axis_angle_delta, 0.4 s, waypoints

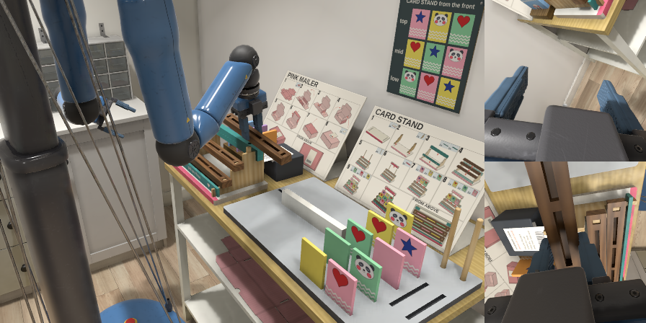R 446 -105 206, 16 4 -99, -97 17 -16, 35. L 299 412 129, 71 -49 -50, -63 -13 -76, 94. Base. Camera -318 -932 666, 59 67 -44, 75 -66 -1

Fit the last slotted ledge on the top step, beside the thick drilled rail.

right position: 2.6 14.2 0.3; rotation: 0.54 0.84 0.11 3.0; gripper: 2.5
left position: 0.0 0.0 0.0
base: 0.0 0.0 0.0
